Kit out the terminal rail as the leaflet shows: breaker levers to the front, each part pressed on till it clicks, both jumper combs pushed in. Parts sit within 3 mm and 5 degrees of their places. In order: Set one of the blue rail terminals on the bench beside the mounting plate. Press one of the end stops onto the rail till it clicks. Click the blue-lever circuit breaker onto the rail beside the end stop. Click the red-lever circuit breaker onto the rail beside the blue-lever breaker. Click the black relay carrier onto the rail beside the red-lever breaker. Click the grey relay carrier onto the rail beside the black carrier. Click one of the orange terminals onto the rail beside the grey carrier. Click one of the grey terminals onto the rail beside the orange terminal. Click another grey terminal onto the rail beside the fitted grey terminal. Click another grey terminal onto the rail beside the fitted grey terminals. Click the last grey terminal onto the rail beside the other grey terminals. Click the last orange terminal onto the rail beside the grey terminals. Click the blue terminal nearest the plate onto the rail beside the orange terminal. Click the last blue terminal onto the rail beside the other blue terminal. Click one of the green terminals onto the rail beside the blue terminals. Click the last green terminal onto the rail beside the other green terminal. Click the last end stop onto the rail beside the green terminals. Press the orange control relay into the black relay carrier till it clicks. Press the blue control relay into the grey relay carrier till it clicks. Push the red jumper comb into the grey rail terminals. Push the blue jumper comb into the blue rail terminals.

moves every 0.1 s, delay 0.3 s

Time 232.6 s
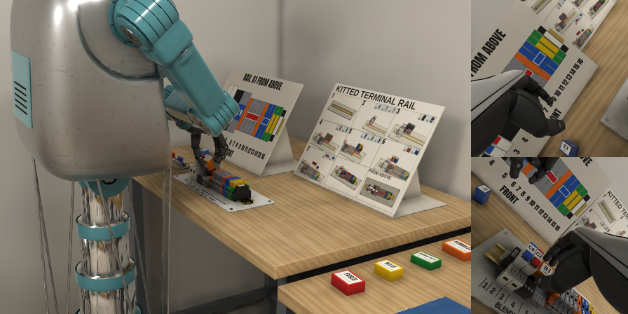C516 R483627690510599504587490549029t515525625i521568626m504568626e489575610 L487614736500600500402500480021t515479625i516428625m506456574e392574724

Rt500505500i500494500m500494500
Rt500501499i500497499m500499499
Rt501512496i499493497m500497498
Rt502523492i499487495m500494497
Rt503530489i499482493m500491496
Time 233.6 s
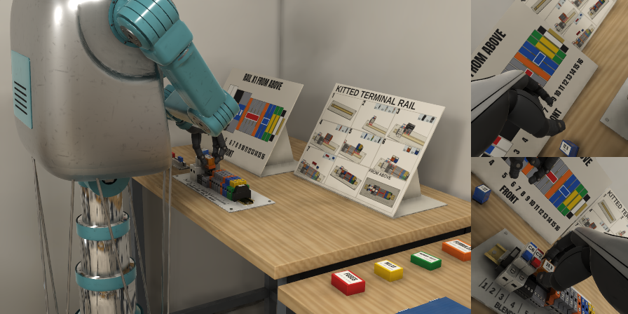C516 R483627690510599504587490549015t515531624i522561626m504561625e489575610 L487614736500600500402500480021t515479625i516428625m506456574e392574724

R501498501498500502500
R503498502495500507500
R503498502495500508500
R502499501498500505500
hold
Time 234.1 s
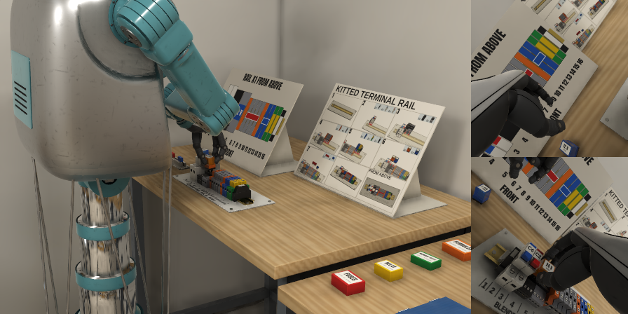C516 R483627691505600500587495549015t515531624i522560625m504561625e489574611 L487614736500600500402500480021t515479625i516428625m506456574e392574724

hold
R500501500t504533485i498478490m501488495
R500503501499501500500t504534485i497477490
R500504501
R495503503t508533485
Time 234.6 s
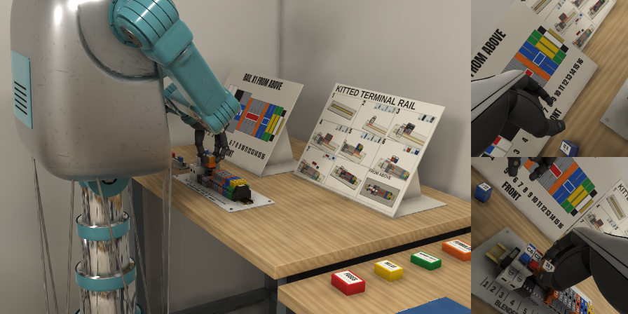C516 R484627690501600498587500549015t515530624i527558625m504562625e489574611 L487614736500600500402500480021t515479625i516428625m506456574e392574724

R493504503t512531486i489481490m501489495
R493505503
R494506503t515531485i490480489
R497507502
R497508501t517531485
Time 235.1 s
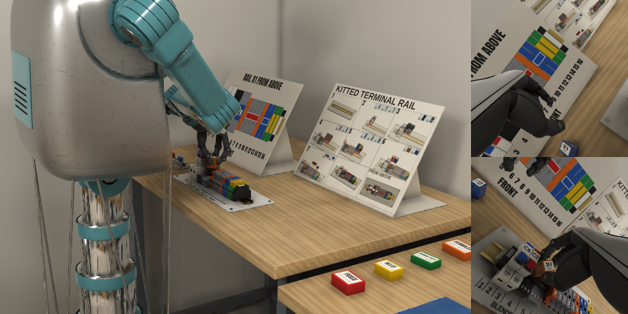C516 R484628690501600498588500548009t508534623i527557625m504560625e489574611 L487613735500600500402500480021t515479625i516428625m506456574e392574724

R498509501t510530486i494481491
R498509501498500501500
hold
hold
hold
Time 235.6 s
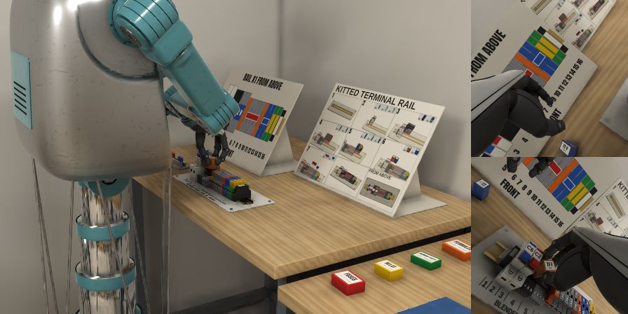C516 R484628690501600498588500548009t507535622i525558625m503561625e488574611 L487613735500600500402500480021t515479625i516428625m506456574e392574724

R499506500t511525490i495483492m501489495
R499504500499500501500t511522492i495485494m501490496
R500502499500500500500t510519493i495486494m501491496e503498500
R500500499t510518494i496487495m502492497
R501499499t510516495i497487495
Rt508512497i497489496m502494498
